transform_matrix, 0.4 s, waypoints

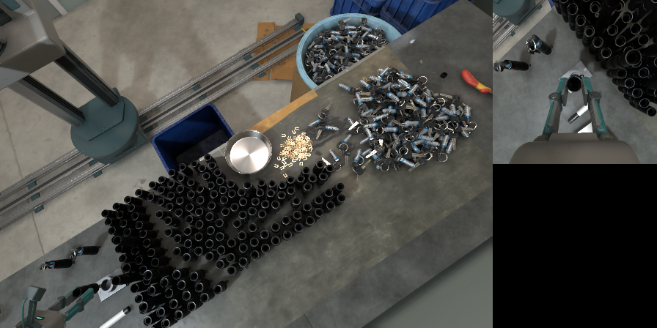R 1010 35 887, -37 25 -90, 60 80 -2, 24. Base. Camera 1169 521 1541, -32 7 -94, 52 85 -12
matrix: -0.708 0.603 -0.368 1.010 0.549 0.797 0.251 0.035 0.444 -0.024 -0.895 0.887; gripper: 0.024
base: 0.000 0.000 0.000

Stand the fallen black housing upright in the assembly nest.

matrix: -0.784 0.477 -0.398 1.009 0.429 0.879 0.208 0.034 0.449 -0.008 -0.893 0.850; gripper: 0.000
